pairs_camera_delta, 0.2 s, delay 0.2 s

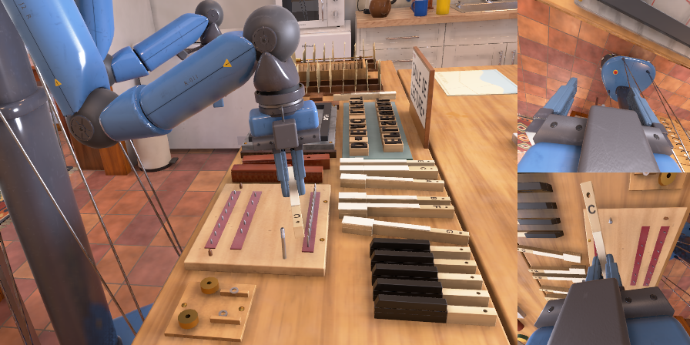R 52 20 667, 16 90 40, -99 14 8, 12. L -111 -214 1245, 9 90 43, 0 43 -90, 94. Base. Camera 1294, -9 -90 -43

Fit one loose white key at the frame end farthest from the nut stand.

R: position x=-23 y=-27 z=+62 rotation rx=-4.7 ry=-26.9 rz=-14.2 grip=-4 | L: position x=+0 y=+0 z=+0
